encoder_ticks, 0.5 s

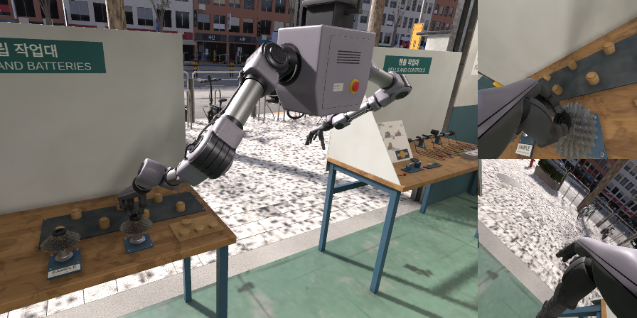R joints -44 74 109 23 -23 53, 371 -508 201, 0 0 -100, 100 0 0, 96, tips 15 -12 123, 26 105 124, 5 106 125, -16 106 122, -40 102 103. L joints -32 48 97 13 -32 46, 339 555 120, 1 5 -100, -95 -31 -3, 23, tips 16 -29 123, 22 -65 124, 5 -68 125, -12 -43 56, -28 -40 51. Torso joints 658. Base. Camera -620 846 666, 74 -59 -33, -62 -79 3
1547,2892,3284,2309,1790,2647,96,15,-12,123,26,105,124,5,106,125,-16,106,122,-40,102,103,1689,2595,3149,2192,1686,2575,23,16,-29,123,22,-65,124,5,-68,125,-12,-43,56,-28,-40,51,658,0,0,2048

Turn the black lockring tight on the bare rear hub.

1529,2912,3278,2279,1807,2693,96,15,-12,123,26,105,124,5,106,125,-16,106,122,-40,102,103,1673,2660,3136,2506,1798,2173,8,19,-65,107,21,-48,118,5,-50,117,-12,-42,56,-27,-40,51,657,0,0,2048
